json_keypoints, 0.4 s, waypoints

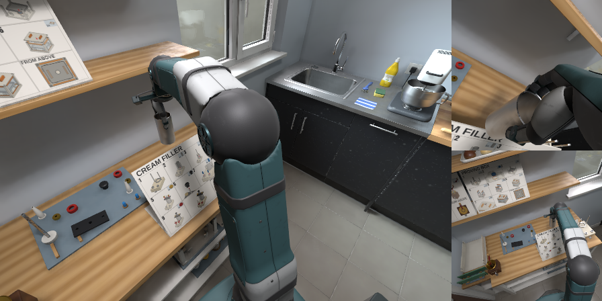R 637 -57 396, 0 0 -100, 99 -12 0, 49, tips 15 13 124, 21 76 125, 4 77 125. Base. Head -36 42. Camera 8 124 805, 61 -44 -67, -58 -81 0
{"arm": {"points": [637.1, -57.4, 515.7, 602.9, -53.0, 395.7, 671.2, -61.6, 395.6], "thumb": [15.4, 12.7, 124.4], "index": [21.0, 76.5, 125.0], "middle": [3.7, 76.7, 125.1]}, "base": [0.0, 0.0, 0.000], "head": [-0.623, 0.729]}

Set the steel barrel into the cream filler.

{"arm": {"points": [637.2, -57.3, 516.1, 610.4, -53.8, 396.2, 663.9, -60.5, 396.1], "thumb": [16.2, 33.6, 120.6], "index": [20.3, 62.4, 122.3], "middle": [4.1, 68.8, 123.3]}, "base": [-14.2, 1.4, -0.208]}
